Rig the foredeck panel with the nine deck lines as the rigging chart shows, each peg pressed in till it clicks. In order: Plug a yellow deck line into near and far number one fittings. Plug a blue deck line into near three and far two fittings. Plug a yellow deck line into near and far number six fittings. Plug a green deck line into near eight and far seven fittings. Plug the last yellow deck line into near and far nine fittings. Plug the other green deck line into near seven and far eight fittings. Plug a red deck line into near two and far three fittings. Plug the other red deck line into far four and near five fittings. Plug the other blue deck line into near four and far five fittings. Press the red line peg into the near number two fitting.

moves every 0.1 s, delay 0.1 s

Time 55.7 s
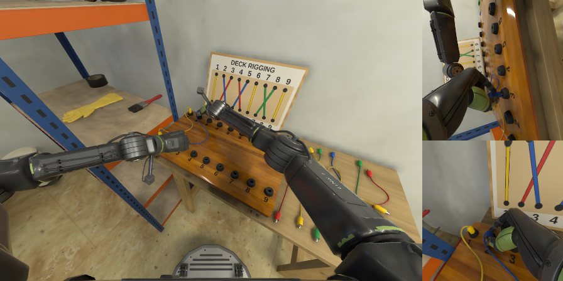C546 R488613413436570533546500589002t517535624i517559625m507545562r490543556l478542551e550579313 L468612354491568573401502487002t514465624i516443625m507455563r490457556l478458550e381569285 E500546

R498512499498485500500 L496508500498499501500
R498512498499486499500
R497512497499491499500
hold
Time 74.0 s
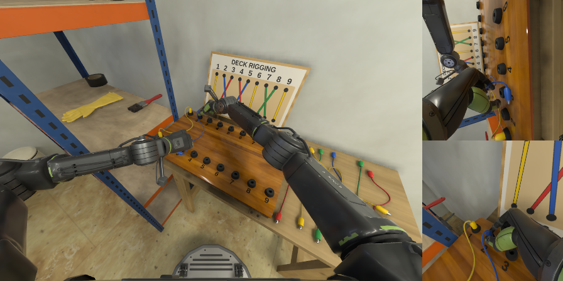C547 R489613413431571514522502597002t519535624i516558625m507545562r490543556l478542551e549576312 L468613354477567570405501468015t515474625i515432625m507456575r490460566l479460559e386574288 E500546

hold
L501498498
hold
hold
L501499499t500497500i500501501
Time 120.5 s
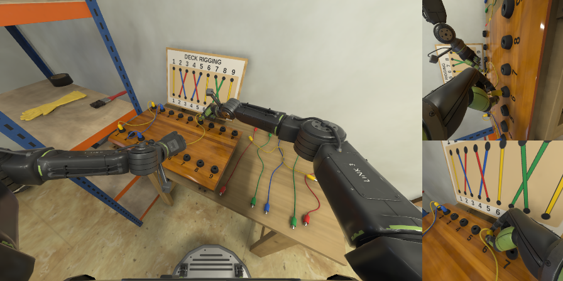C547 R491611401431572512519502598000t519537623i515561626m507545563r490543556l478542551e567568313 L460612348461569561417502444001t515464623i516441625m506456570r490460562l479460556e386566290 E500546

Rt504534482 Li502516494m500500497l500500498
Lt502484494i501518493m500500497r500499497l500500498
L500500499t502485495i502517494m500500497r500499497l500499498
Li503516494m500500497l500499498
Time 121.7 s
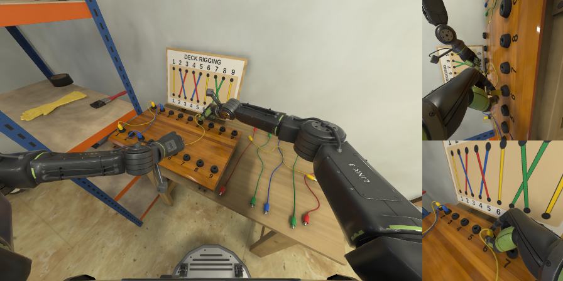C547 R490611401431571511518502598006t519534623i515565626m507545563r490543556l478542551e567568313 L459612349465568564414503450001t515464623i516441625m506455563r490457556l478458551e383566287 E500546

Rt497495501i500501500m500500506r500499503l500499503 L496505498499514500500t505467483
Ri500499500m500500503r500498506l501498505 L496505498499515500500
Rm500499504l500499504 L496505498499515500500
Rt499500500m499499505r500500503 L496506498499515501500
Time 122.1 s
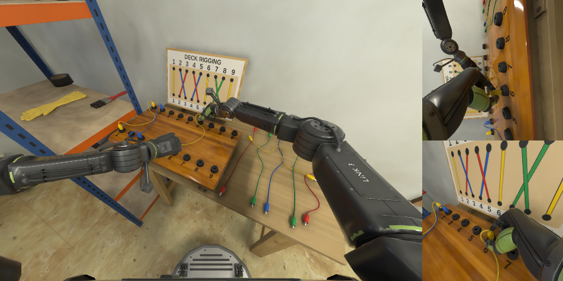C546 R490610402430571511518503598013t516528624i515567626m507544569r490541562l478539556e566568313 L459612349480568570405504469000t516463623i516441625m506455563r490457556l478458551e378564281 E500546

Rr500500502l500500502 L496505499499510501500
Rr500500502 L497505499499504500500
Rm500501501l501500501
hold
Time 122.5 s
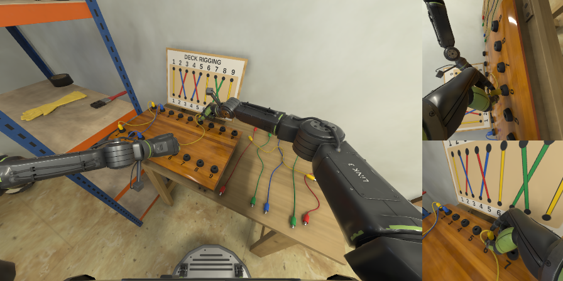C546 R490610402430571511518503598012t515528624i515566626m506543573r490541565l478539559e566568313 L459612349489568572402504481000t516463623i516440625m506455563r490457556l478458551e376561277 E500546

hold
hold
R500499499
R499499499
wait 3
R500499500t500505500i500495500 L499506499499496502500
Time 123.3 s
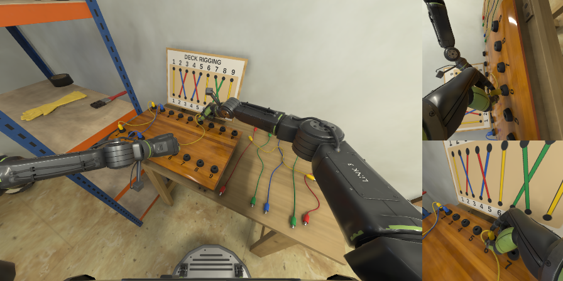C546 R489610402430571511518503598012t515528624i515566626m506544574r490541566l479539559e566568314 L459612349489568572402504481000t516463623i516440625m506455563r490457556l478458551e375561277 E500546

R500498501 L500507499498491502500
Ri501494500 L500508499498488502500
Rt500504500i501494500 L499509498498486502500e508507513
Rt500504500i501494500e500497501 L500509498499485501500e511507514
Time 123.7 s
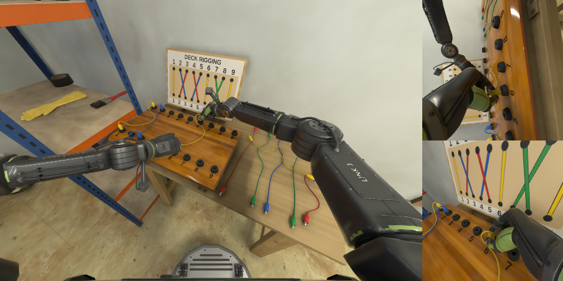C546 R489610402430571511518503598005t515532624i516562626m506544574r490541566l479539559e566568314 L459613350481568570404503471000t515463623i516440625m506455563r490457556l478458551e377563280 E500546

Rt500506499i501493498 L500509498499484501500
Rt501520492i503479491m500500498r500500498l500500498 L499508498499484501500t505469484i507536480
R500500499t504533484i506468482m500500497r500500497 L499507498499486501500
Rt505537480i508465479m500500497l501500497 L498506498499491501500
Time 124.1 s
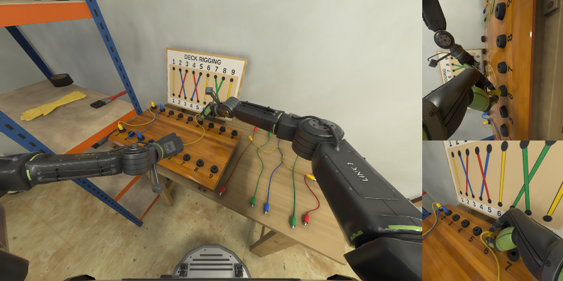C546 R489610402430571511518502598003t515533625i516558626m506544574r490541565l479539559e565567314 L459614349466568564413503451000t514463623i516440625m506455563r490457556l478458551e382566286 E500546

Rt505538481i508465480m500500497r500500497
Rt505537481m500500497r500500497l501501498 L497506498
Rm500500497l500500498
Rt504530486i506471485m500500497r500500497l500500498
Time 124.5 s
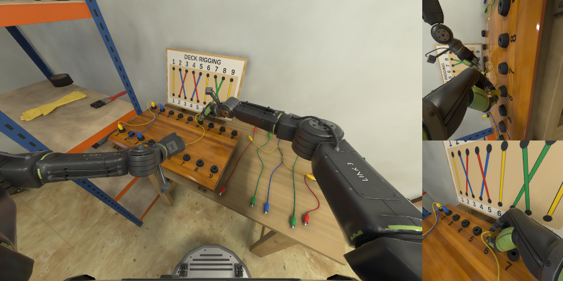C546 R489610402430571511518503598001t515535624i516558625m506544569r490541561l479540555e565567314 L459614349461568562417503445000t514463623i516440625m506455563r490457556l478458551e384567289 E500546

R499501498501501500500t502523491i504478490m500500497l500500498 L498504499
R499502498t502517494i503483493m500500497r500501497l500501498 L498503499
R498504497t502519493i503481492m500500497r500501497l500501498 L499501500
R498506497t502523491i503477490m500500497l500501498 L500500500
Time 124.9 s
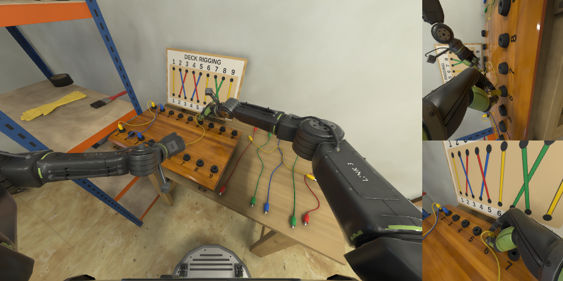C546 R489610402430571512519502598002t516534624i517558625m506544565r490541558l479540553e566567314 L459613349461568562417503445000t515463623i516441625m506455563r490457556l478458551e385567289 E500546

R498509496500503500500t502527489i504473488r499501499
R499512496500508499500t503530487i505470485m500501498l500501499
R500512496499512499500t503533484i505467482m500501499r499502499 Lt506468484i507535479
R500512496499514499500t503535482i507463479
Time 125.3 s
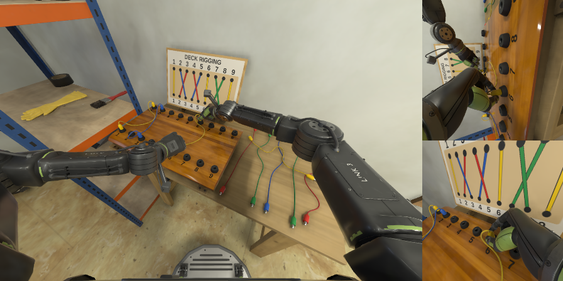C546 R489611402431570519527500596001t517536624i517559626m506545563r490542556l478541551e566568314 L459613349461569561417502445000t515463623i516441625m506455563r490457556l478458551e385567290 E500546

R500512496499515499500i507463479
R500513497499516499500e489508500
R500513497498516500500e488505500
R500512497498515500500e488507499
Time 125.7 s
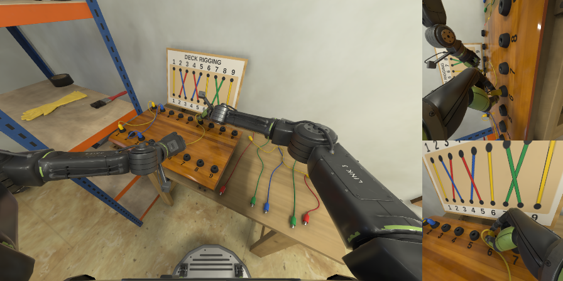C546 R489612403437570533547500588000t519536623i516559625m506545562r490543556l478542551e564570314 L459613350461569561417502445000t516464623i516441625m506455563r490457556l478458551e385567290 E500546

R500512497498509499500
hold
R501511497499501499500
hold
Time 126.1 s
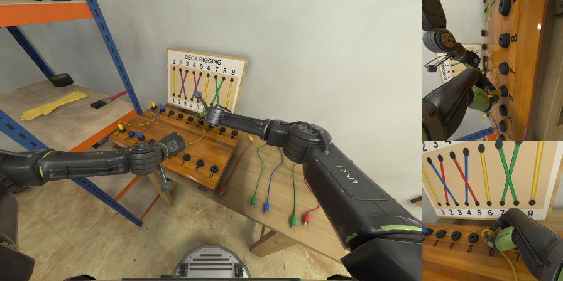C546 R489612403440570540556501583000t519537623i516558625m506545562r490543556l478542551e561571314 L459613350461569561417502445000t516464623i516441625m506455563r490457556l478458551e385567290 E500546

hold
R501510496503501498500
R500509495508501496500
R500510494508502496500
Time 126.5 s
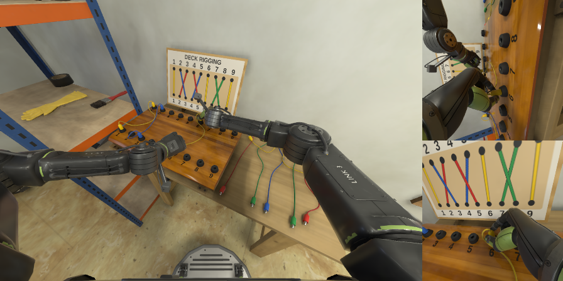C546 R489612403442569544557496582000t519537623i516558625m506545562r490543556l478542551e561571314 L459613350461569561417502445000t516464623i516441625m506455563r490457556l478458551e385567290 E500546

R500510494506503497500
R499511495503504499500
R499511496500505499500
R500512496498507499500
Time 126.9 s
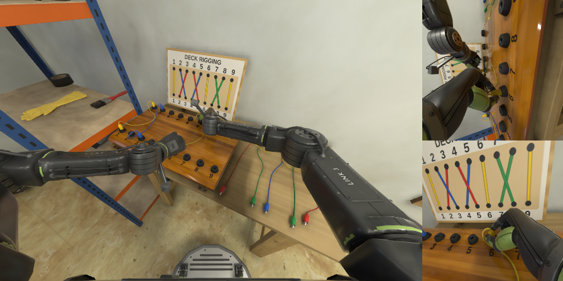C546 R489612402446566552560486579000t520538623i516559626m506545562r490543556l478542551e560574313 L459613350461569561417502444001t516464623i516441625m506455563r490457556l478458551e385567290 E500546

R500513496498508499500
R499513497498509500500
R499511497499508500500e485502500
R500511497499505499500e489502500
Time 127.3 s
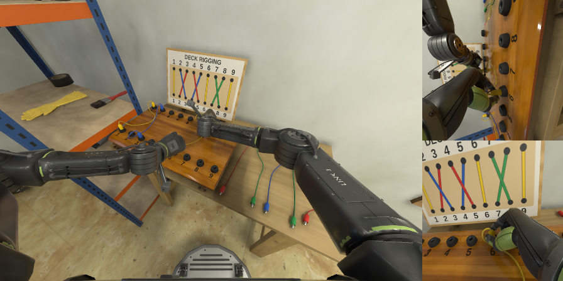C546 R489613402453566558569487571000t520538623i516559626m506545562r490543556l478542551e556575313 L459613350461569561417502444001t516464623i516441625m506455563r490457556l478458551e385567290 E500546

R501511497498502499500
hold
hold
R501511497499500499500
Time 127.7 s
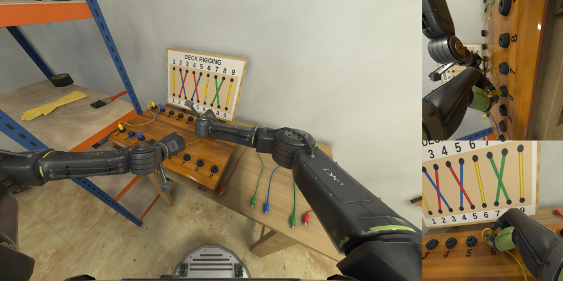C546 R489613402455566560571486569000t520538623i516559626m506545562r490543556l478542551e554575314 L459613350461569561417502445000t516464623i516441625m506455563r490457556l478458551e386567290 E500546

R501511497500498498500
R501511497499494498500
R502512497498490499500
R502513498498487500500
